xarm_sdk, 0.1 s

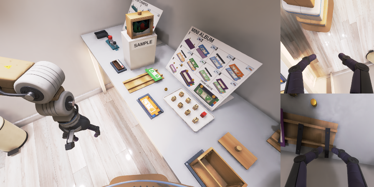R 287 -684 68, 0 0 -100, 79 62 0, 22, tips 0 -20 146, 0 19 146. L 299 203 97, 0 0 -100, -16 99 0, 61, tips 0 39 146, 0 -39 147. Base. Camera 93 -7 610, 63 -3 -77, -5 -100 0
right.set_servo_cartesian([286.7, -683.5, 68.3, 179.8, -0.1, 128.0])
right.set_gripper_position(149)
right.move_thumb(0.0, -19.7, 146.2)
right.move_index(0.0, 19.0, 146.2)
left.set_servo_cartesian([298.6, 202.8, 97.0, 179.8, 0.1, -170.6])
left.set_gripper_position(412)
left.move_thumb(0.0, 39.1, 146.0)
left.move_index(0.0, -38.6, 146.8)
base.move(0.0, 0.0, 0.0)

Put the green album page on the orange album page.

right.set_servo_cartesian([285.6, -681.2, 64.8, 179.8, -0.1, 128.0])
right.set_gripper_position(152)
right.move_thumb(0.0, -19.9, 146.2)
right.move_index(0.0, 19.1, 146.2)
left.set_servo_cartesian([298.6, 202.8, 96.9, 179.8, 0.1, -170.6])
left.set_gripper_position(415)
left.move_thumb(0.0, 38.7, 146.1)
left.move_index(0.0, -39.0, 146.8)
base.move(0.0, 0.1, 0.0)
